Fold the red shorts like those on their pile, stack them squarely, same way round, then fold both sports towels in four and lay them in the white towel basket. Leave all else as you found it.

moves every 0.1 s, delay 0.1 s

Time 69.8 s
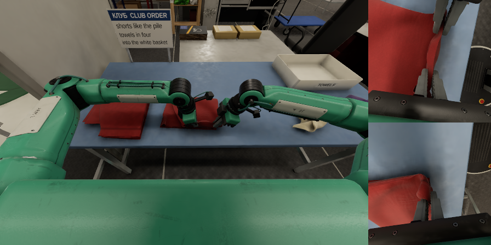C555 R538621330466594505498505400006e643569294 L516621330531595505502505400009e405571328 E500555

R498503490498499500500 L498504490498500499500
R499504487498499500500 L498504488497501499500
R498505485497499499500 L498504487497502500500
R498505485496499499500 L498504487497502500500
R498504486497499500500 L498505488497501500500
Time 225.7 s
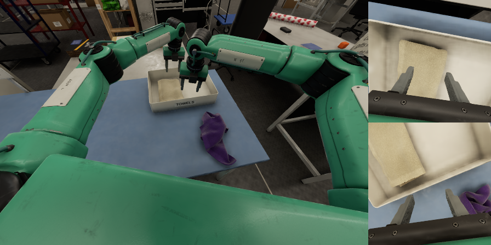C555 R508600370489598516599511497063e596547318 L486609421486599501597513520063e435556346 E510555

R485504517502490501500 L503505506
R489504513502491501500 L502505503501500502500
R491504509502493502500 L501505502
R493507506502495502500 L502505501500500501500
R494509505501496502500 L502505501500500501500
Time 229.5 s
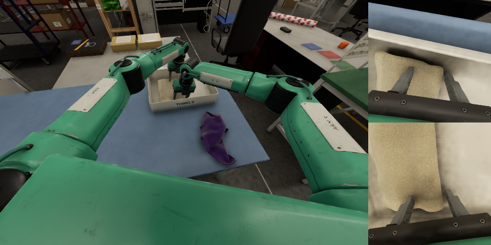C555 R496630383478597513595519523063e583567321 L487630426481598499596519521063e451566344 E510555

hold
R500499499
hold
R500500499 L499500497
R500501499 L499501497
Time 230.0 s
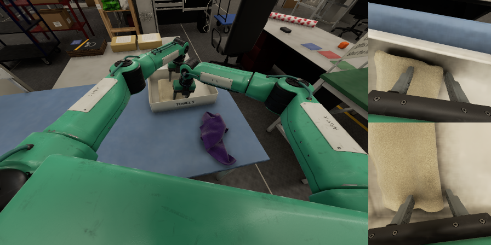C555 R496630383478597513596519523063e583567321 L487630426481598499596519521063e452566344 E510555

R500501499 L499501498
R500501499 L499501498
R500501499 L500501497
R499501500 L499501497
R499501500 L499501498
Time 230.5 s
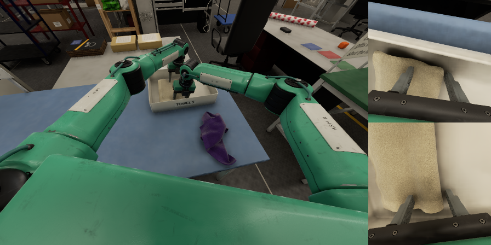C555 R496631383478597513595519523063e583568321 L487631426481598499596519521063e451567344 E510555

R500502499 L499502498
R500502499
L500501498
hold
hold
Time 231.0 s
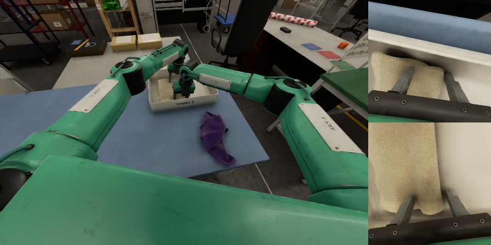C555 R496632383477597513595519523063e582568321 L487632426481598499596519521063e452567344 E510555

R500501499 L499501498
hold
hold
hold
R499501500500500500494 L499501498500500501495
R499501499499500501500 L498501497500500502500
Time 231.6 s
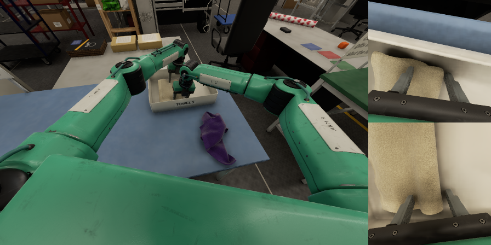C555 R496632383477597513595519523063e582568321 L487632426481598499596519521062e452567345 E510555

R498501499499500502489 L498501497500500502491
R498500499500500502500 L497501497499500503490
R498500499500499502492 L497501497499500503494
R498501499500499502500 L497501497
R498501499500500501493 L497500497500500502492
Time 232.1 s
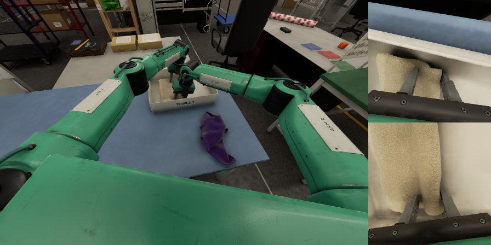C555 R495632383474596512594523523044e582569321 L486632426477597498595523521044e455567344 E510555

R497500498 L496500497
R498501498500500500493 L497500497500500500494
R498501498 L496501497
R498501498500500500493 L496501497500500500492
R497501498
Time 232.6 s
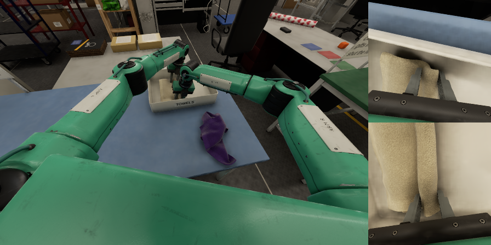C555 R494632383472595512594524523026e582570321 L484632425476597498595524521026e454567344 E510555

R498502498500500499492 L497501498500500500492
R497501498 L497501498
R497502498499500500490 L496501498501500500490
R497502498499500500500 L496501498501500500490
R498502498500500500493 L496502498500500500491
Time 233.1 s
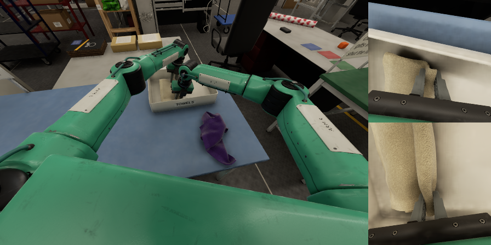C555 R492631383472595512594525523015e581570322 L483631425476597499595524520017e452567345 E510555

R498502498 L496502498
R498502498499500499493 L496501498500500500492
R497502498499500499493 L496501498500500500492
R497502498500500500494 L497501498500500500492
R499501498500500500500
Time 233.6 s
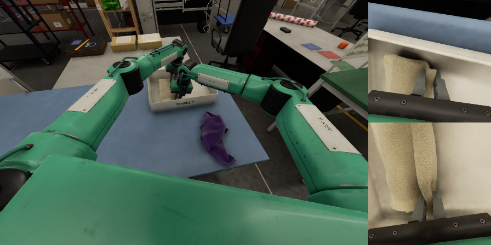C555 R491631383473596512594524523013e580569322 L482631425476597498595524520015e450567345 E510555

hold
hold
R500502498
L498500498
hold
hold
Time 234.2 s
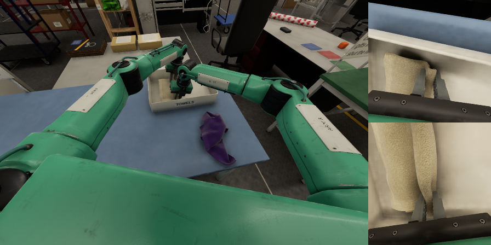C555 R491631383473595512594524523013e581569321 L482631425476597498595524520015e449567345 E510555

hold
R499497498 L498496498
R498491497 L496490498
R496487497 L495486498501500500500
R496485497 L495484497
R495483497 L495482497
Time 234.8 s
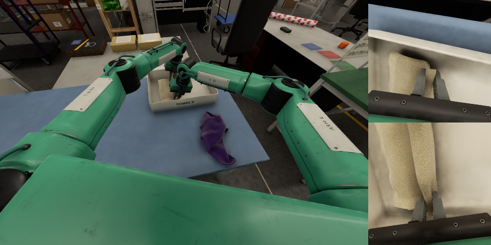C555 R491628382473596512594524523012e580568321 L481628424476597498595524520015e446565345 E510555

R495481497 L494480497
R494479496 L493478497500500501500
R493477496500499500500 L492477497
R490475496500499501500 L490475496500500502500
R489473495499499502500 L488473496500500502500
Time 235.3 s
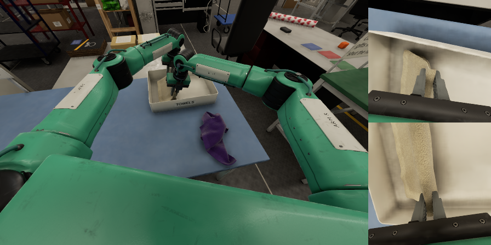C555 R487618381473595512594524523012e579563322 L478618424475597499595524520015e440561345 E510555

R487471495 L487471496500500502500
R486470496499500502500 L485469495499500502500
R483470495499500502500e492495500 L483468495499500503500e492483500
R482471495500499503500e485489502 L482470494e491483500
R481473494 L480472494500500503500
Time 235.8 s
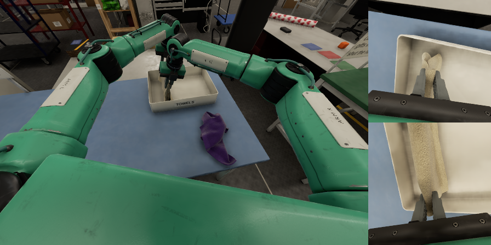C555 R480603380469595510593528524011e574556323 L471603422472596498594528520015e433553345 E510555

R479474494500500502500 L479473494500500503500
R479479494499500503500 L478478493499500503500
R478481494 L478480494499499503500
R478483494500499503500 L478483494
R477485493 L478484493500500503500
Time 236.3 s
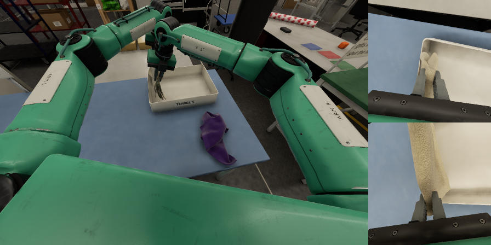C555 R469591378466594509592531524011e566550324 L459591420468595497593532520015e423547344 E510555

R479487494499500502500 L478487493
R480488494499500502500 L479488494499500502500
R482490495500500502500 L481490495499500502500e491494497
R483492495500500502500 L484491495e492490497
R485493495500500502500 L485493495500500502500e493488497
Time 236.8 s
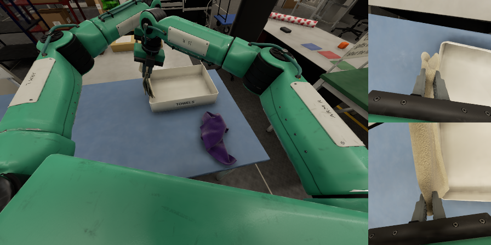C555 R458586375463592508591534525011e557547323 L448585417465594496592535520015e415545342 E510555

R486495495 L486494495e494493498
R487495495500500502500 L487495495500500502500e495497499
R489496496 L488496496e496499499
R494497497 L494497497
hold
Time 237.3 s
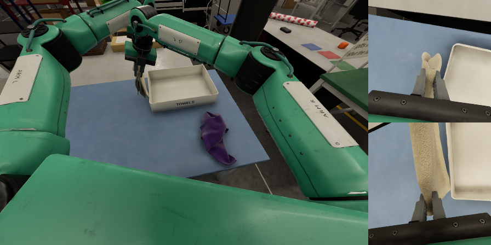C555 R450583374461592508590536524011e551546323 L440583416463593496591537520015e409541340 E510555

hold
hold
hold
hold
hold
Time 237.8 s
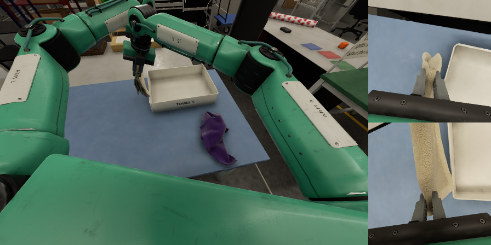C555 R449583373461591508590537524011e550546323 L440583416463593496591537520015e408540339 E510555

L501499499
L501499500500500501500
hold
hold
hold
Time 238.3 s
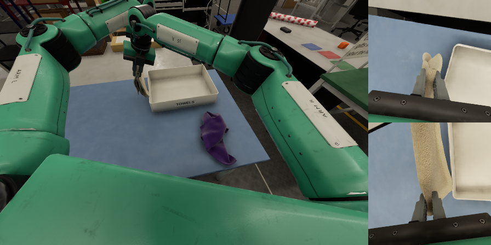C555 R449583374461592508590537524011e550546323 L440583416463593496591537520015e409540340 E510555

hold
L501498498
hold
hold
hold
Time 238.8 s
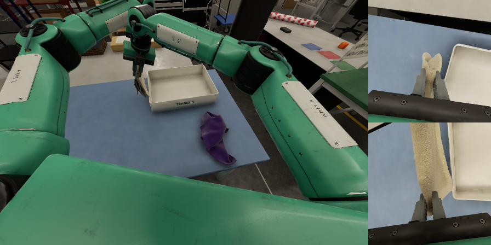C555 R449583374461592508590537524011e550546323 L440583416463593496591537520015e409540339 E510555

hold
hold
hold
hold
hold
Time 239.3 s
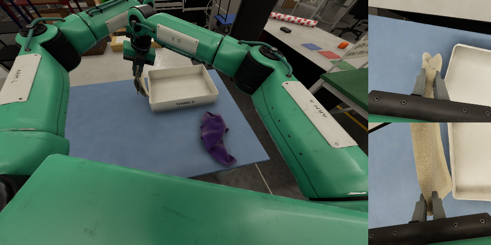C555 R449583374461592508590537524011e550546323 L440583416463593496591537520015e409540339 E510555

hold
hold
hold
hold
hold
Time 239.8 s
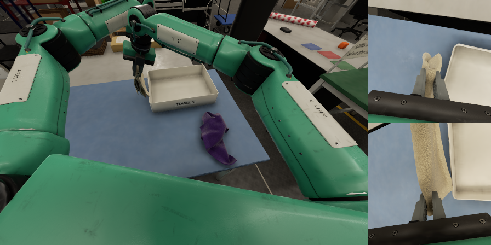C555 R449583374461592508590537524011e550546323 L440583416463593496591537520015e409540339 E510555

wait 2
R499500497500499501500 L498500498500500501500
R496501497499499502500 L496501498499500502500
R495501497499499503500 L494502498499500502500
R495502497 L495502498499500502500
R496503496500500502500 L495502497500500503500
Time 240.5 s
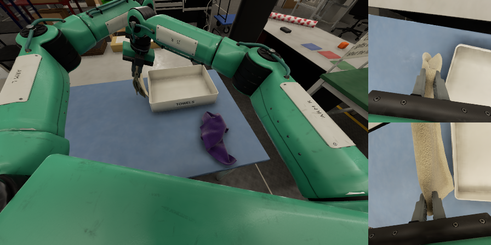C555 R448584373459591507589539525011e550547323 L439584416461592495590539520015e409541339 E510555

R496503496500500503500 L496503497500500503500
R497504497500499503500 L497504497499500503500
R498505498499499503500 L498505498499500503500
R499507498 L499507499
R500508498500500502500 L500508499500500502500
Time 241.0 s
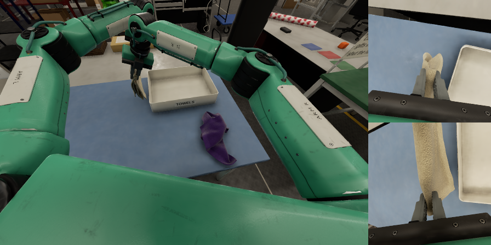C555 R445586372455589506587542526011e550550323 L436586415457590494588543519015e408542339 E510555

R501511498500500502500 L501511499
R503513498 L503513499500500502500
R504515499 L503515499
R504515499500499501500 L504515500
R507514499 L507513500500500501500
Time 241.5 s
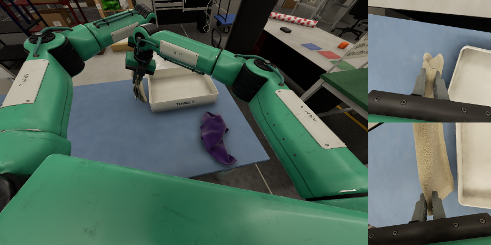C555 R446593372453588506586544525011e552555323 L437593415455589494587545519015e409545340 E510555

R510512500500500501500 L511511500
R516510502 L516510502
R520509502 L520510503e522503506
R523510503 L522510503e525503507
R523511503 L523509503
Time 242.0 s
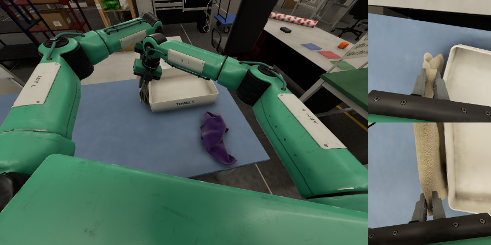C555 R452600374452588506586545526011e558559324 L443600416455589494587545519015e414548342 E510555

R522511503 L521511503500500500500
R519512502500500499500 L519512503500500499500
R518513502 L518513503
R518513502500500499500 L518512502501500499500
R518513502500500499500 L517513502
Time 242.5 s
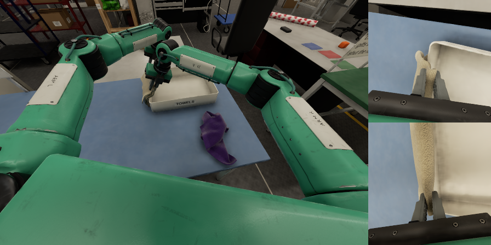C555 R461605376453588506586544526011e567563323 L452605418456589494587545519015e424551344 E510555

R517513502 L517512502500500499500
R517513502500500499500 L516512502500500499500
R516512502500500498500 L516512502
R515511502 L514512501501501499500
R514511501501501498500 L514511501501501498500
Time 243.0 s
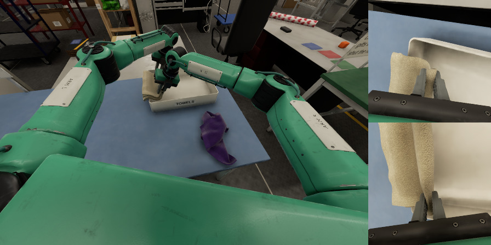C555 R471613378455589506587542526011e573566323 L462613420457590494588543520015e433555345 E510555

R513511501501501498500 L512510501501500497500
R512509501501500498500 L512509501
R512508501500500498500 L511508501501500498500
R511508501500500498500 L511508501
R511507501 L510506500501500498500
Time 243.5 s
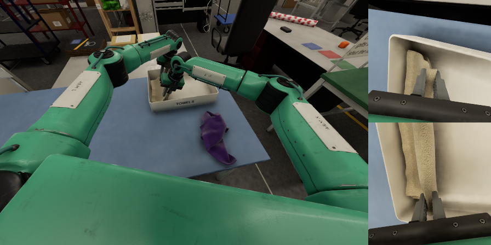C555 R477619379458591507589539525011e576568322 L468619422461592495590539520015e438559346 E510555

R511505501501500498500 L510505500
R510504500 L510504500500500499500
R509504500500501499500 L510504500500501499500
R510504500500501499500 L509503500501500498500
R509503501 L508502500
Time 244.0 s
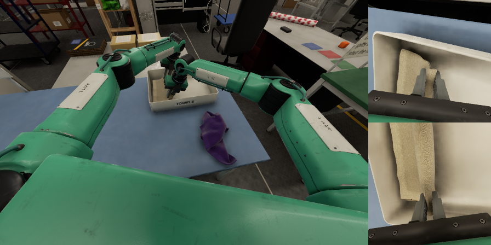C555 R482623380460591508590537525011e579569321 L473623423463593495591537520015e444561345 E510555

R508502500500500498500 L507502500
R508501500 L507502500500500499500
R508501501 L507501500
R507501500501500499500 L507501499501501499500
L504500499
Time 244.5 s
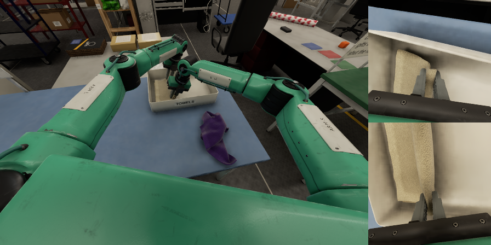C555 R486624381462592508590535525011e581570321 L477624424465594495591535520015e449562345 E510555

R501499499 L501499498500500499500
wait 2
L500499498
hold
R501499499 L500499498
R503499499500501499500 L502499499501500499500
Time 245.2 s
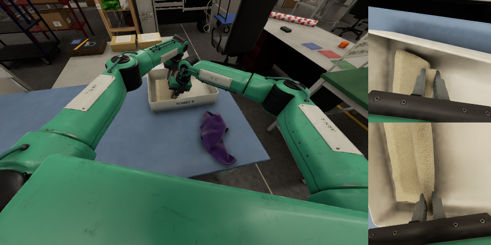C555 R487625381463592509591534525011e582570321 L478625424466594496592534520015e450563345 E510555

R504500499500501498500 L503500499
R504500499 L504499499501500498500
R504500499501500497510 L504499499501500497500
R506499500501501496503 L504499499501500496500
R505499500501501495506 L504499499501501496512
